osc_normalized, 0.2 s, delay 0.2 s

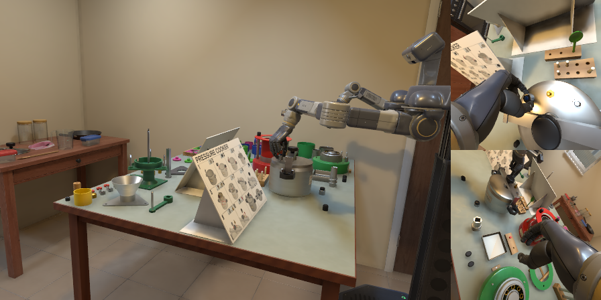R 370 -341 290, 0 0 -100, 79 62 0, 25, tips 15 27 124, 23 67 126, 6 67 125, -10 40 66, -21 39 59. L 580 66 181, -22 -14 -97, -81 -53 26, 8, tips 16 -31 124, 16 -63 125, 6 -43 70, -10 -40 62, -21 -40 56. Base. Camera 368 1457 493, 32 -92 -21, -94 -33 4

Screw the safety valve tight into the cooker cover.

[0.000, 0.000, 0.000, 0.000, 0.000, 0.000, 0.47, 0.000, 0.000, 0.000, 0.000, 0.000, 0.000, 0.000, 0.000, 0.000, 0.000, 0.000, 0.000, 0.000, 0.000, 0.000, 0.000, -0.007, -0.005, 0.002, -0.012, -0.635, 1.00, 0.000, 0.000, 0.000, 0.000, 0.000, 0.000, 0.000, 0.000, -0.011, 0.000, 0.001, -0.009, -0.001, -0.006, -0.011, 0.000, 0.000, 0.000]
